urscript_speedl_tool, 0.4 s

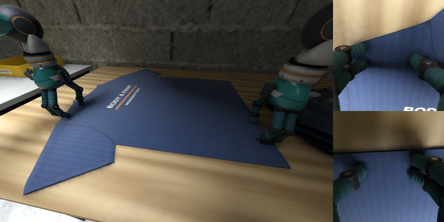R 270 237 226, -1 100 0, -15 0 -99, 54, tips 0 -36 145, 12 35 146, -12 35 146. L -340 237 325, 0 100 -1, 16 1 99, 54, tips 0 36 145, 12 -35 147, -12 -35 147. Base. Head 5 38. Camera 255, 0 61 79, 100 0 0

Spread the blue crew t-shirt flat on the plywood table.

speedl(in_tool([0.000, 0.000, 0.002, -0.03, 0.00, 0.00]), a=5) # right
rq_move(203) # right
set_thumb([0.000, 0.034, -0.002]) # right
set_index([0.000, -0.030, -0.001]) # right
set_middle([0.000, -0.030, -0.001]) # right
speedl(in_tool([0.000, 0.000, 0.000, 0.02, -0.01, -0.01]), a=5) # left
rq_move(204) # left
set_thumb([0.000, -0.035, -0.003]) # left
set_index([0.000, 0.032, -0.002]) # left
set_middle([0.000, 0.030, -0.003]) # left
set_base([0.000, 0.000, 0.000])
set_head([0.00, 0.00])
